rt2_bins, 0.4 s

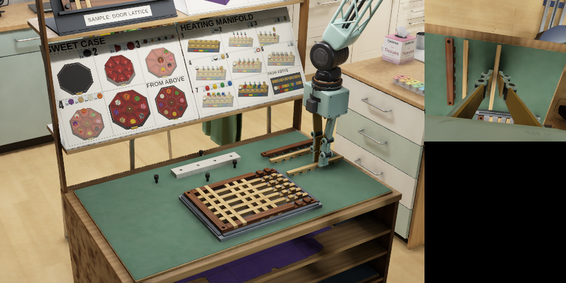R 673 196 45, 0 0 -100, -100 0 0, 16. Base. Camera -620 1306 950, 78 -43 -45, -49 -87 0

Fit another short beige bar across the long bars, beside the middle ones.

0 128 128 128 128 128 128 254 128 128 128
